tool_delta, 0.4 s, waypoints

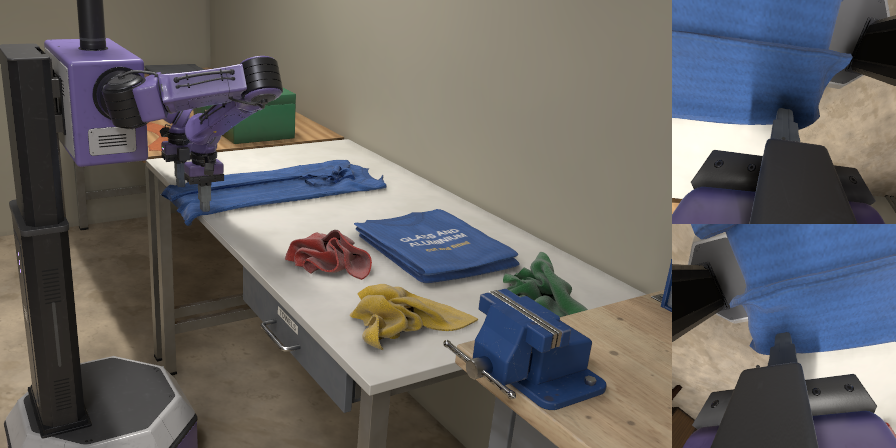R -321 729 1918, 0 100 -1, 88 0 47, 0. L -422 730 2106, 0 100 0, -88 0 -47, 0. Base. Camera 1546, 2 37 93, 100 -5 0

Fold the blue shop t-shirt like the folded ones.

R500504478500500500515 L499497477500500499515 B500500500
